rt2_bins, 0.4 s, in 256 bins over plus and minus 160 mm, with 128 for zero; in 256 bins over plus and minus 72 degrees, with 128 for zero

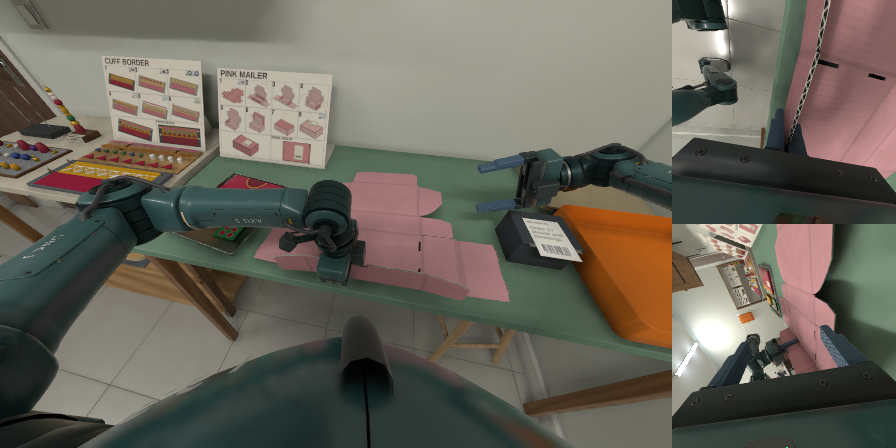R 545 -281 153, 3 94 -34, -5 -34 -94, 96. L 371 11 45, 13 -13 -98, 98 -15 15, 3. Base. Head 5 46. Camera 110 7 462, 69 6 -72, 9 -100 0

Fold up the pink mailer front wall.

0 130 137 127 129 135 126 23 128 137 159 110 131 128 255 128 128 128 128 128
